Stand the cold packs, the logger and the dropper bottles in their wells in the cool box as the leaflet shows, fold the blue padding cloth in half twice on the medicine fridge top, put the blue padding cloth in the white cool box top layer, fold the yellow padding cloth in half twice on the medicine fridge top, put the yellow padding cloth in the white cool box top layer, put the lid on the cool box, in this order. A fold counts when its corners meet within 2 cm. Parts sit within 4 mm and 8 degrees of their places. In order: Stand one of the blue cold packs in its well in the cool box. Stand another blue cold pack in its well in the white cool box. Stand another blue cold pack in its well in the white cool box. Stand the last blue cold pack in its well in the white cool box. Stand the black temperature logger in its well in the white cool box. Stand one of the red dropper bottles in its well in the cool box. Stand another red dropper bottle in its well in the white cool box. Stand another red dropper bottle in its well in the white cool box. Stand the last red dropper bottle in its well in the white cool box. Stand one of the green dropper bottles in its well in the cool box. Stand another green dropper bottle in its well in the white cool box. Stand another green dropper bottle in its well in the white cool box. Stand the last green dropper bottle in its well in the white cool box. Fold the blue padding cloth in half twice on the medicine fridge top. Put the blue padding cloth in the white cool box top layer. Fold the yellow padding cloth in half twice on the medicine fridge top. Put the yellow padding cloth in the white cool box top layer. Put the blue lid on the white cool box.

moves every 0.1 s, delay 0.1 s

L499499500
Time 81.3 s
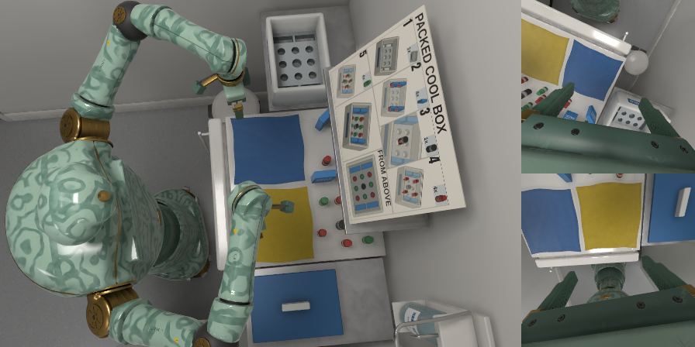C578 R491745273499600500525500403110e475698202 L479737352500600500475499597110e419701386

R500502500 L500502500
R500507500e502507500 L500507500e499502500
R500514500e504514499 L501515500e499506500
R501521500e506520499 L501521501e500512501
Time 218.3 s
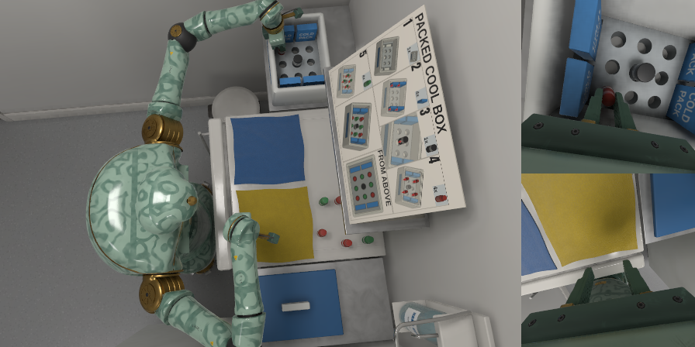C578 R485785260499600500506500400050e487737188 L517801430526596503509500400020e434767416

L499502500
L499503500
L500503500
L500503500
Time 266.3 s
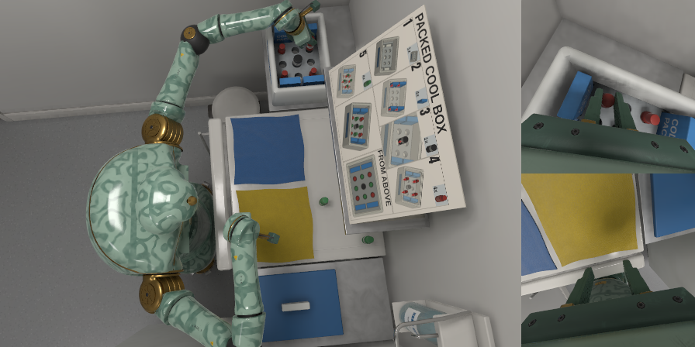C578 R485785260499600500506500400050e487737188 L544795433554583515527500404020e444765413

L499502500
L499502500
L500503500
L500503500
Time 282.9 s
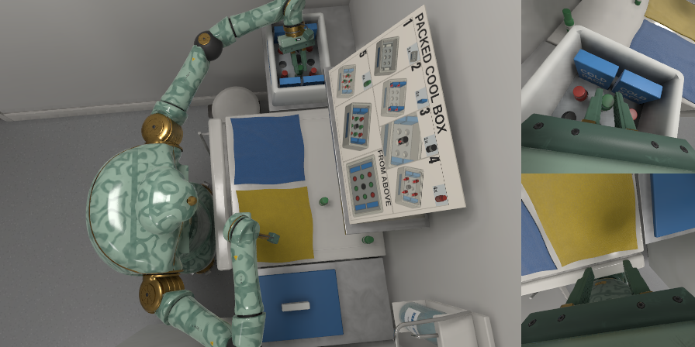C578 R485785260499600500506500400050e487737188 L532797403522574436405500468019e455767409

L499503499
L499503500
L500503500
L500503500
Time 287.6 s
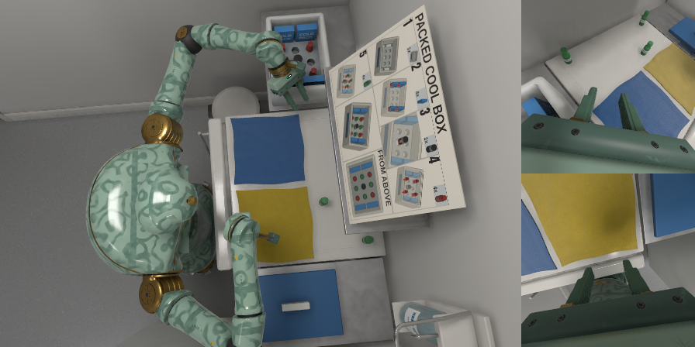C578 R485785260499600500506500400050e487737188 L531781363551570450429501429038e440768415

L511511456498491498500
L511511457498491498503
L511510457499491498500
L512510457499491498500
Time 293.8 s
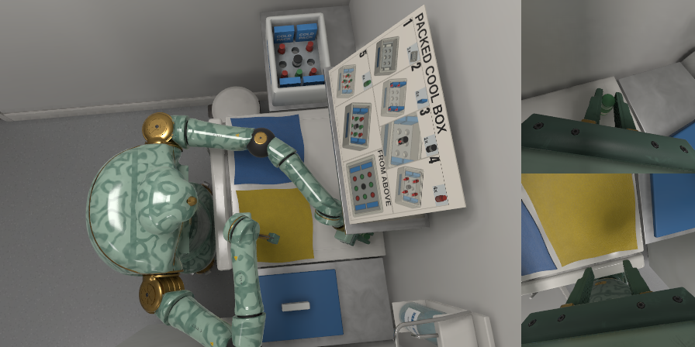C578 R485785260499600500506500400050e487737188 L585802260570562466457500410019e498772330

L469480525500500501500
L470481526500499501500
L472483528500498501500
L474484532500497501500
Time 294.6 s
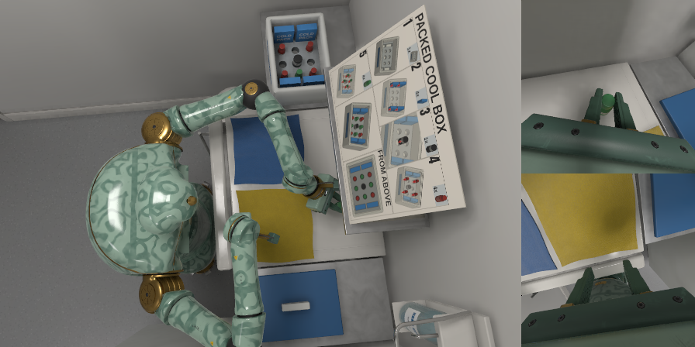C578 R485785260499600500506500400050e487737188 L562788284572563470462499407019e493760364

L477486535500497500500e482486532
L478486535501497501500e481489531
L479486537501496501500e480492530
L481486538500495500500e479494529
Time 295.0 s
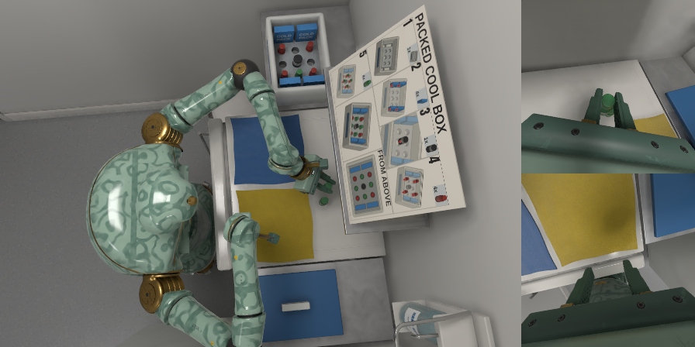C578 R485785260499600500506500400050e487737188 L552782299573563474466500406019e485755378

L483488540500494500500e478494527
L486489541500494501500
L487489541500494501500
L487489541500493500500
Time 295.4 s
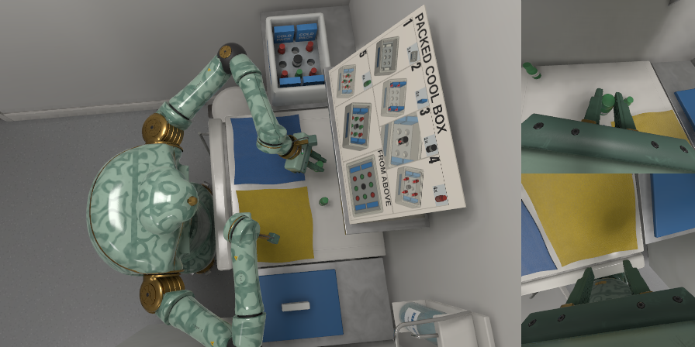C578 R485785260499600500506500400050e487738188 L545777315575563479474499403019e475753390

L488489542501493500500
L488490542501493501500
L488489542500493501500
L489489542500494500500
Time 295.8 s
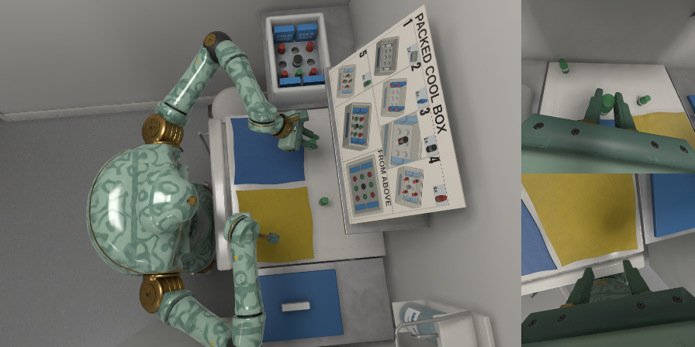C578 R485785260499600500506500400050e487738188 L540773333577563487484499401019e465754400

L490490542500494500500
L492492542500494500500
L495493543501494500500e474504514
L498495544501494500500
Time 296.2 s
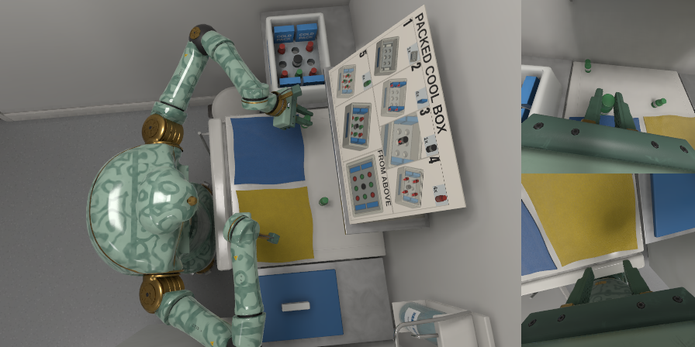C578 R485785260499600500506500400050e487738188 L536770348578563493491499400019e453757408

L500496544500494500500
L502497544500494500500
L502497543500494500500
L502497543500494500500
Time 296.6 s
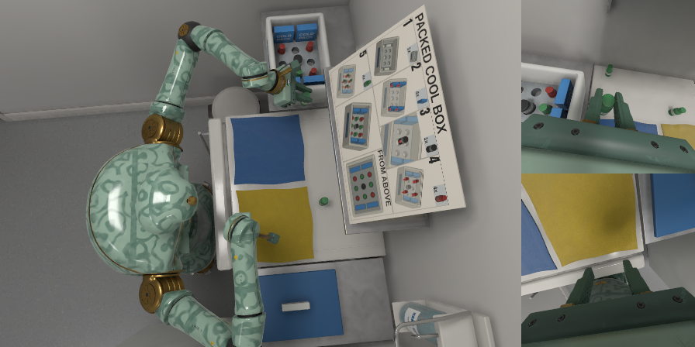C578 R485785260499600500506500400050e487737188 L536768367578563499500499400019e444760412

L502497543500495500500
L503497544500495500500
L505498543501496500500
L507500542
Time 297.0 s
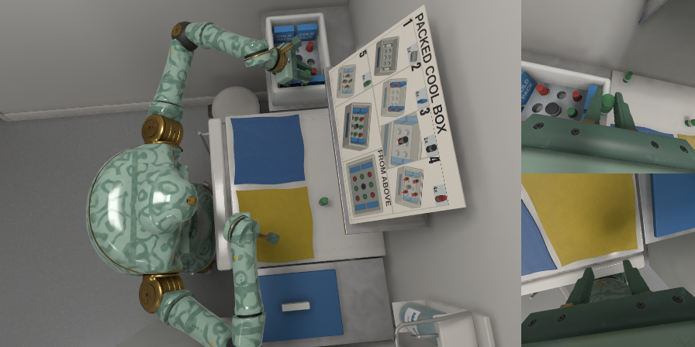C578 R485785260499600500506500400050e487737188 L537767385577563505507499400019e438764415

L509501541500499500500
L510501541
L511502541
L511506539
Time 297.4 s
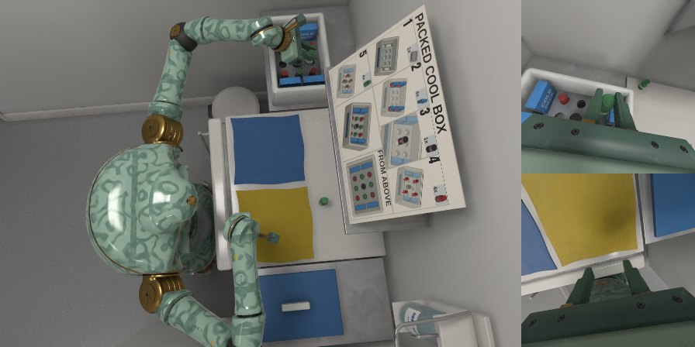C578 R485785260499600500506500400050e487737188 L541768406577564507509499400019e436766415

L510511536
L507519524
L505525512e494506503
L502522503e494504502
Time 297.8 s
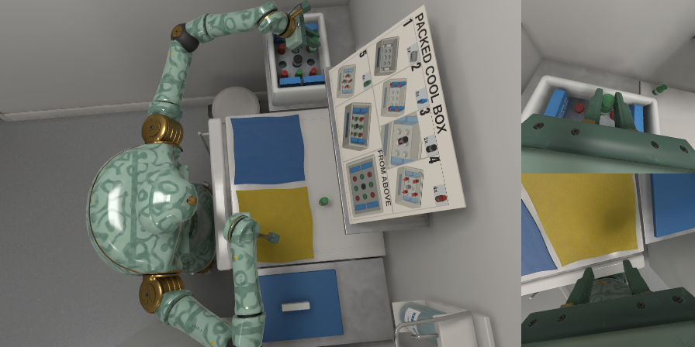C578 R485785260499600500506500400050e487737188 L544775418577564507509500400020e436767416

L501516501500500499500e495504502
L500515500e496504501
L501516500
L500516500
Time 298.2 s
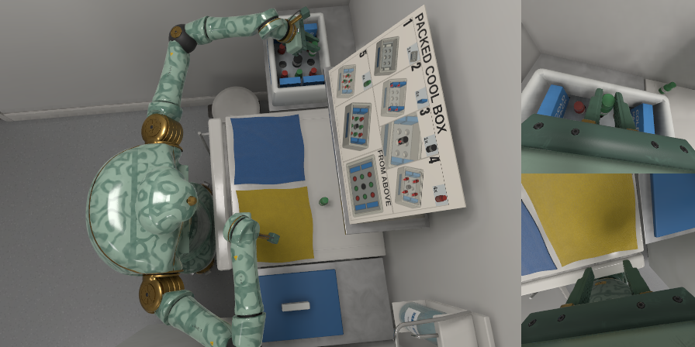C578 R485785260499600500506500400050e487737188 L545782419577563507510500400020e434769416

L500517500
L500517500
L500517501
L500517501
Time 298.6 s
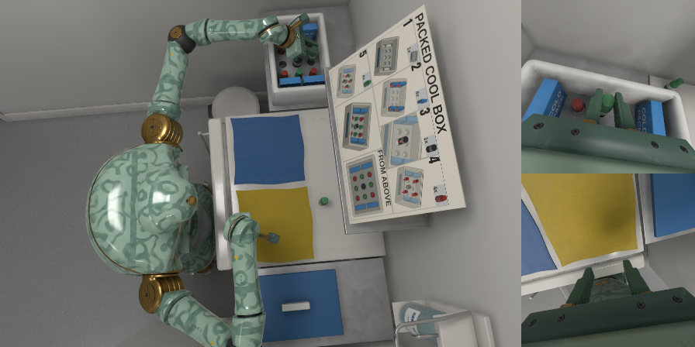C578 R485785260499600500506500400050e487737188 L545790419577563507509500400020e433771416

L500515501
L500509500
hold
hold
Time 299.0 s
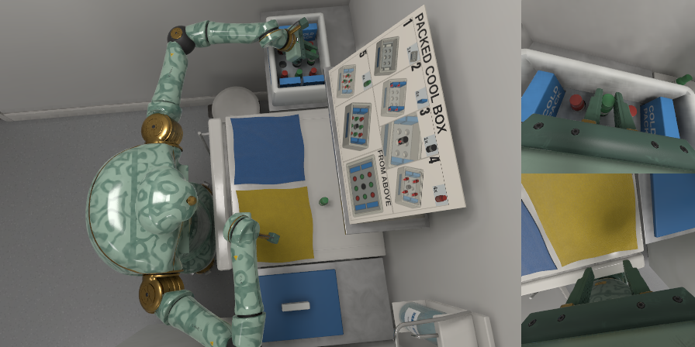C578 R485785260499600500506500400050e487737188 L546795420577563507509500400020e432772417

hold
hold
hold
L499499499
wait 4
L500500501
hold
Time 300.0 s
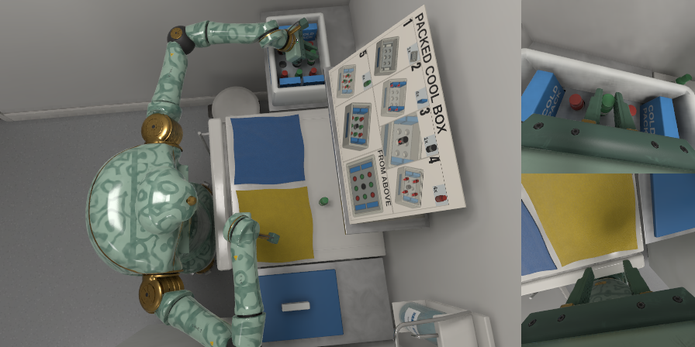C578 R485785260499600500506500400050e487737188 L546795419577563507509500400020e432772417

L500501501
hold
L500501500
hold
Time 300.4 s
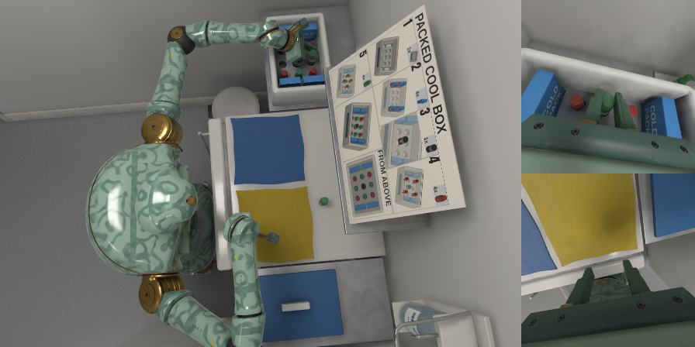C578 R485785260499600500506500400050e487737188 L546796420577563507509500400020e432772417

L499502499
L499503500
L499503500
L500502500
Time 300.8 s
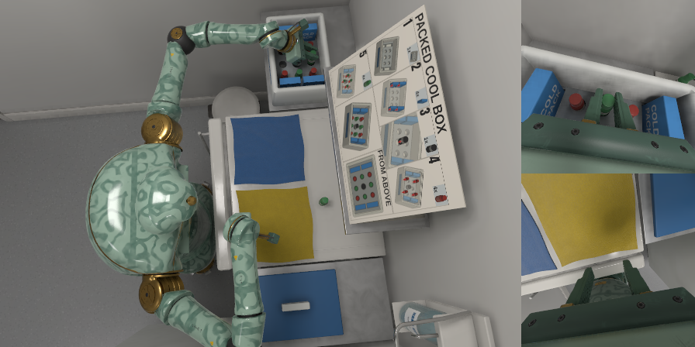C578 R485785260499600500506500400050e487737188 L546797420577563507509500400020e432772417

L500503500
L499503500
L499503500
L499503500
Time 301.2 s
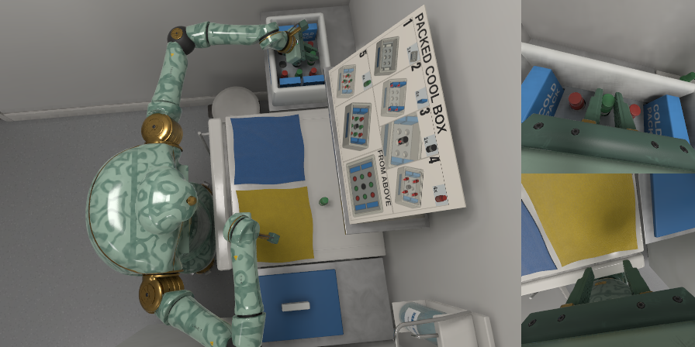C578 R485785260499600500506500400050e487737188 L546798420577563507509500400020e432773417

L500503499
L499503499
L499502500
L499502500
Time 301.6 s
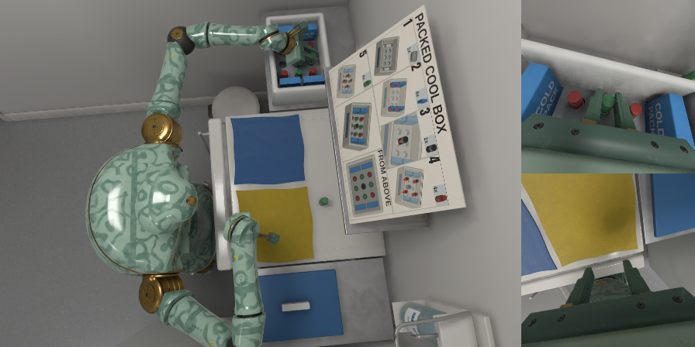C578 R485785260499600500506500400050e487737188 L546800420577563507509500400020e432773417

L500503500
L500503500
L499503500
L499503500
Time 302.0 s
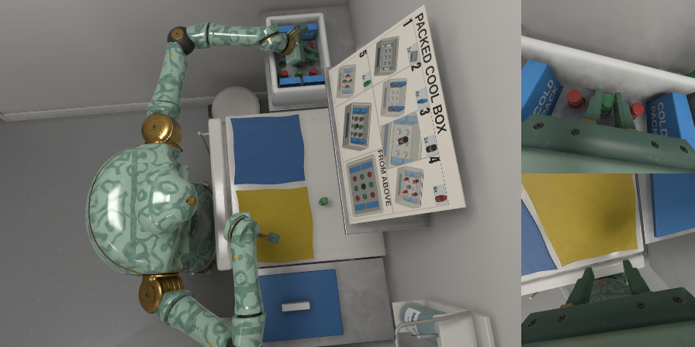C578 R485785260499600500506500400050e487737188 L546801420577563507509500400020e432773417

L499503500
L500503500
L500503500
L499502499
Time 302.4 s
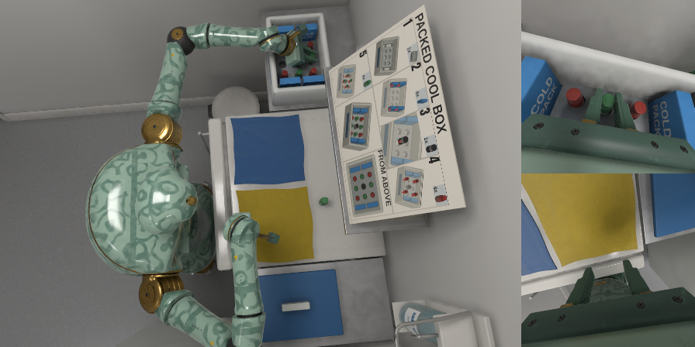C578 R485785260499600500506500400050e487737188 L546803420577563507509500400020e432774417

L499502499
L499502500
hold
hold
L500501500500500501510
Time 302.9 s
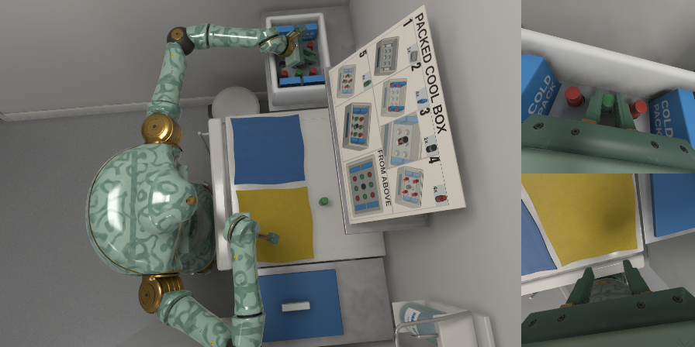C578 R485785260499600500506500400050e487737188 L546804420578563507509500400020e431774417

L500501500500500500508
L500499500500500500500
hold
hold
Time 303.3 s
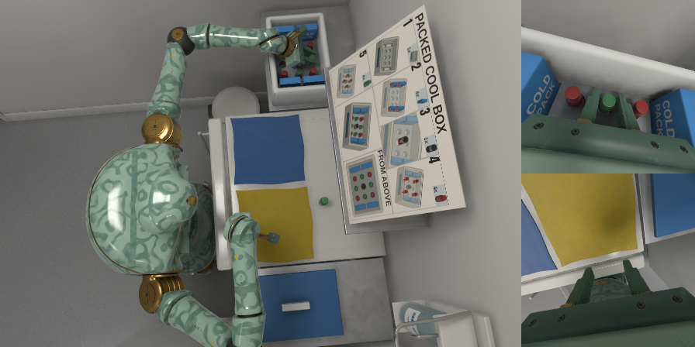C578 R485785260499600500506500400050e487737188 L546804420577563507509500400028e432774417

hold
L499489500
L498477499
L496465498500500501500
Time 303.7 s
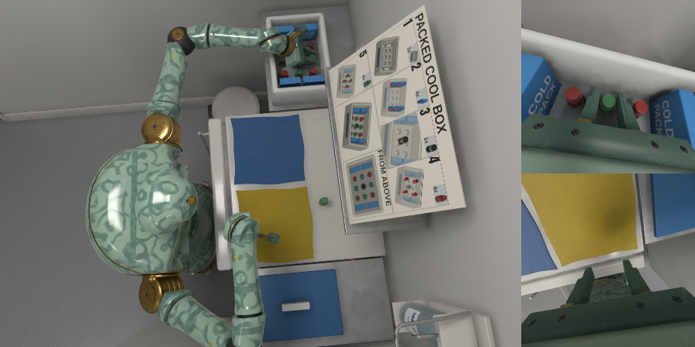C578 R485785260499600500506500400050e487737188 L546804420577563507509500400028e432774417

L494459497500500503500
L491456495500500504500
L489458490500500505500
L486469479500499505500
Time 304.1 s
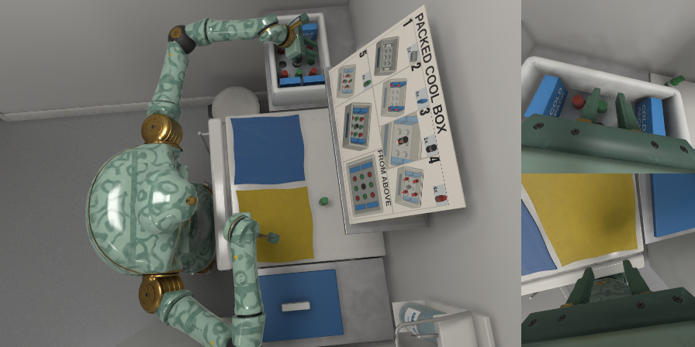C578 R485785260499600500506500400050e487737188 L544787419575566507509500400028e433771416

Re500500501 L484482467500498506500e503489498
L483492460500497506500
L483497457499497505503
L484500456499497505500
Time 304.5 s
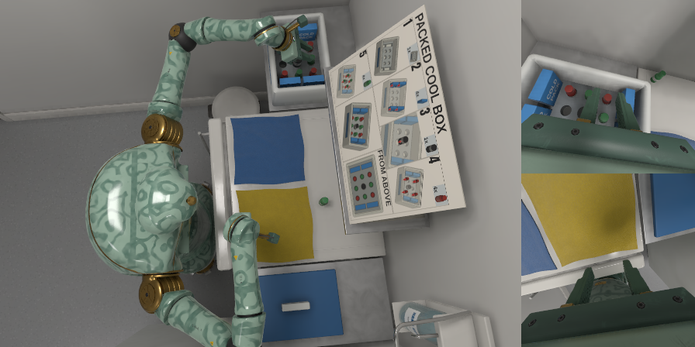C578 R485785260499600500506500400050e487737188 L538778406570571509512500401028e435767416

L485502456499497506504
L488505455500497506500
L493508455500496505503
L498512456499496505500e523487490
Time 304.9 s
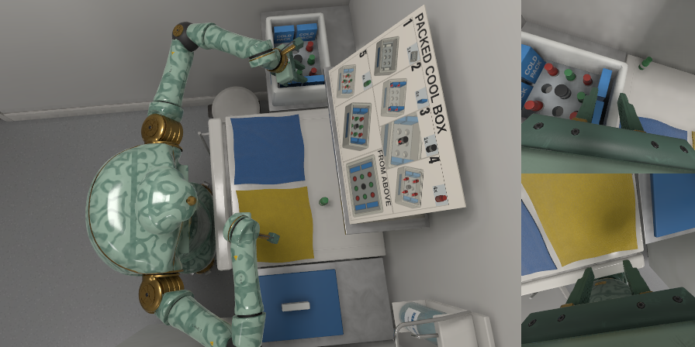C578 R485785260499600500506500400050e487737188 L532778388564576511516500401034e439764414

L501515457499496505503e525485488
L502517457499496505500e530488485
L505518458499496504504e533491482
L511521464499496504500
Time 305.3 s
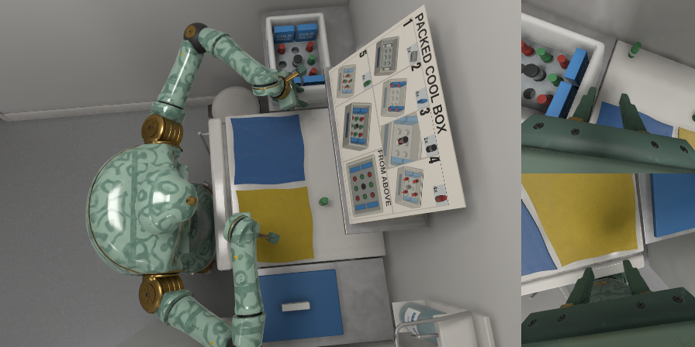C578 R485785260499600500506500400050e487737188 L533783372559580513522500402040e450758409

L517525471499497504500
L525528481499499504500
L531529490498500503500
L535525497498500503500
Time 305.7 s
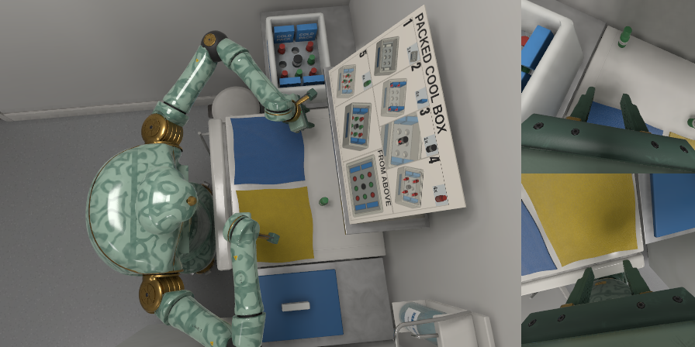C578 R485785260499600500506500400050e487737188 L540795357552584515527501404044e464758402

L538521501
L542515504
L543510507
L540506508
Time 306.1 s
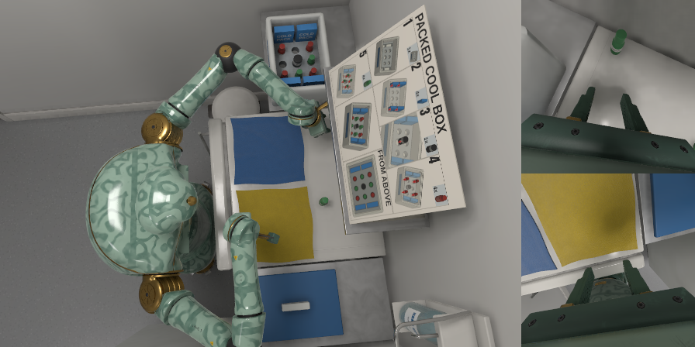C578 R485785260499600500506500400050e487737188 L556804357549586514527500404044e474762395

L534504508
L525502506
L516501505
L508499503
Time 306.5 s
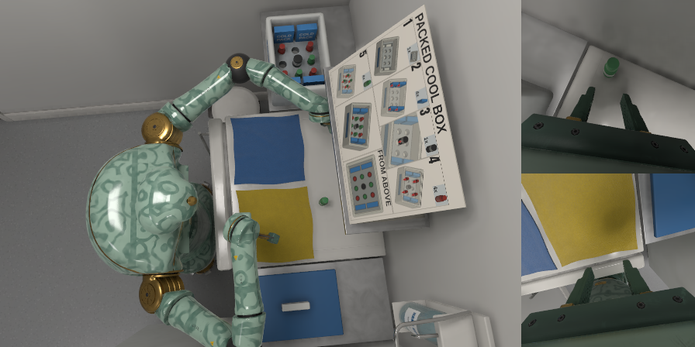C578 R485785260499600500506500400050e487737188 L570807360549586514527500404044e481765387

hold
hold
hold
hold
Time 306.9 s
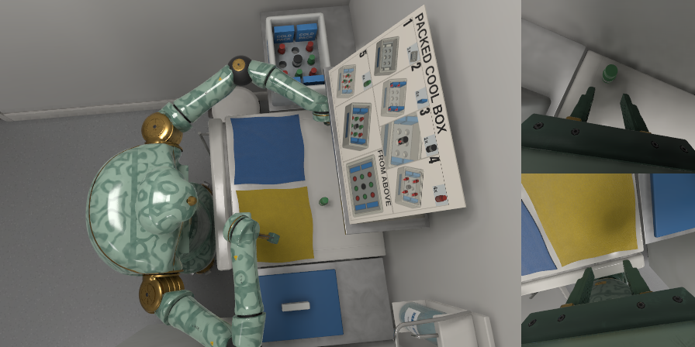C578 R485785260499600500506500400050e487737188 L573807361550586514527500404044e482765386

hold
L503500501
L507500502
L511501503
L513501504
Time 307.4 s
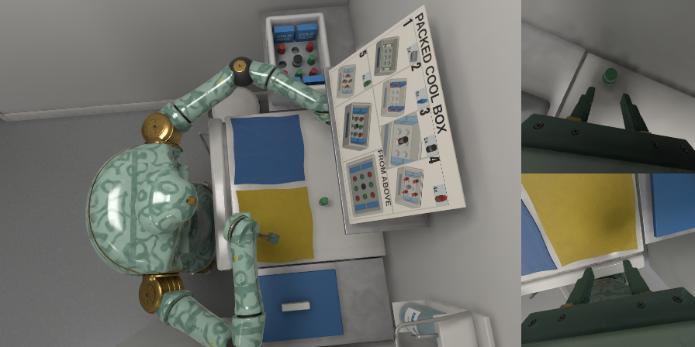C578 R485785260499600500506500400050e487737188 L575807362550586514527500404044e482765385

L514501505500501500500
L514501505
L513501504500500500500
L511501503
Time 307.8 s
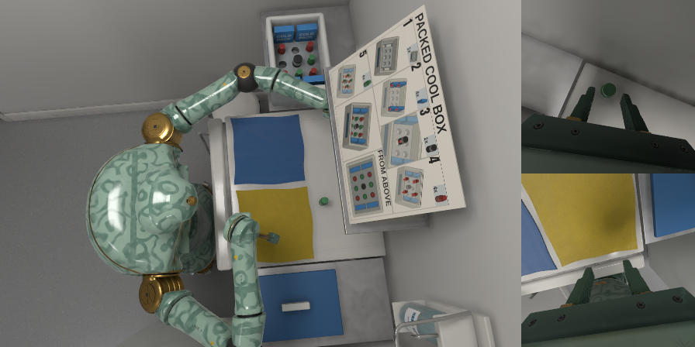C578 R485785260499600500506500400050e487737188 L581808364550586513526500403044e486766381

L508500503
L505499502
L502499501
hold
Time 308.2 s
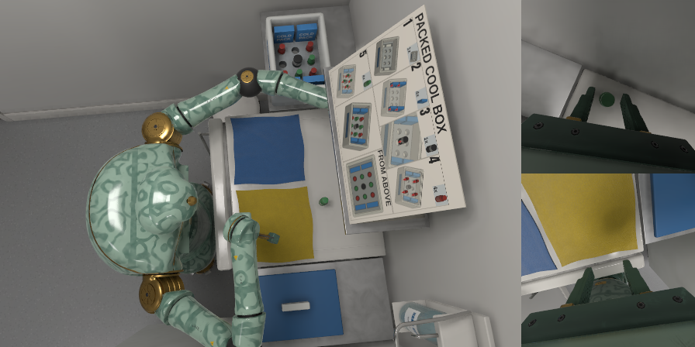C578 R485785260499600500506500400050e487737188 L584809365549586514527500404044e488767377

hold
L499499500500500500460
L499499500500500500460
L500499500500500500473
hold
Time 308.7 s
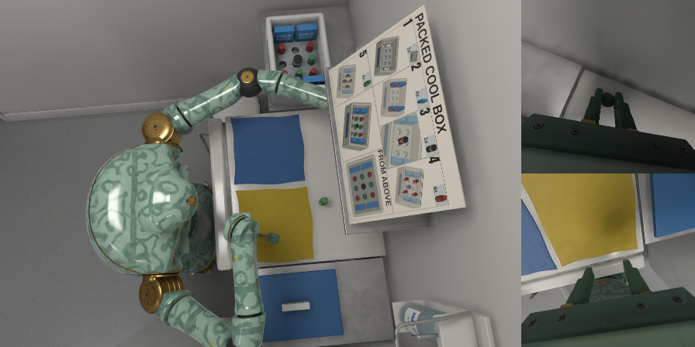C578 R485785260499600500506500400050e487737188 L584809365549586514527500404020e488767377

hold
hold
L491496496
L482493491
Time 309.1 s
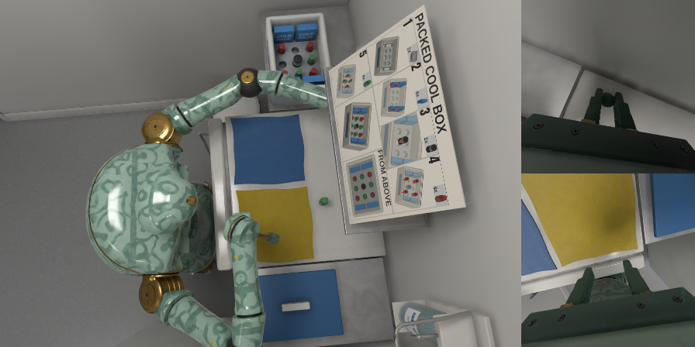C578 R485785260499600500506500400050e487737188 L584809365549586514527500404020e488767377

L471492488
L463494487500499500500
L459495488500498500500
L458494490500497501500
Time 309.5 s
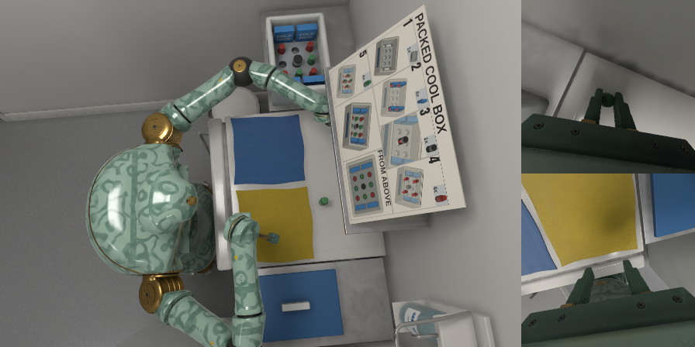C578 R485785260499600500506500400050e487737188 L574806360550585514527500404020e482765385

L457494493500497501500
L457493495500497501500e480489519
L457492496
L457488497500497501500
